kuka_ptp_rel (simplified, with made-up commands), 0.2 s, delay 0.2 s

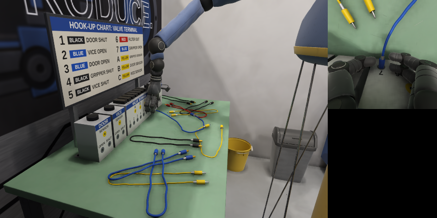R joints 85 59 -122 97 -51 -12 53, 702 -503 889, 11 -4 -99, 30 95 0, 29, tips 0 -26 158, 15 24 160, -15 28 160. Torso joints 939. Base. Camera 673 595 1287, -3 -94 -33, -100 3 0

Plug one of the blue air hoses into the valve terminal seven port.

PTP_REL {A1 1.30, A2 1.55, A3 0.65, A4 2.69, A5 -1.99, A6 -0.68, A7 1.54}
GRIP(28.5)
SET_middle({middle_x 0.0, middle_y -1.5, middle_z 0.0})
